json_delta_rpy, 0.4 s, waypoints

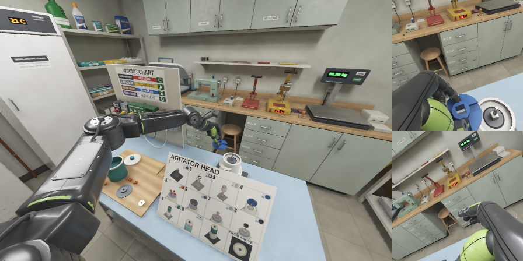R 442 -366 469, 40 83 -38, 90 -44 -4, 96, tips 15 -12 123, 21 106 124, 4 106 125, -13 107 122, -28 104 102. L 640 148 251, -1 -47 -88, -100 3 0, 15, tips 15 -25 124, 15 -66 125, 6 -44 63, -10 -43 56, -22 -42 51. Base. Camera 105 36 649, 77 35 -53, 41 -91 0

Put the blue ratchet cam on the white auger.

{"right": {"position": {"x": -0.1, "y": 0.1, "z": 0.3}, "rotation": {"roll": 0.0, "pitch": -0.1, "yaw": 0.0}}, "left": {"position": {"x": -4.8, "y": -73.4, "z": -5.8}, "rotation": {"roll": -0.3, "pitch": -0.4, "yaw": -3.4}, "grip": 0.01, "thumb": {"thumb_x": 2.2, "thumb_y": -19.2, "thumb_z": -5.8}, "index": {"index_x": 3.1, "index_y": 19.3, "index_z": -6.0}, "middle": {"middle_x": 0.0, "middle_y": 0.0, "middle_z": -0.1}, "ring": {"ring_x": -0.1, "ring_y": -0.3, "ring_z": -0.2}, "little": {"little_x": 0.4, "little_y": 0.0, "little_z": 0.0}}}
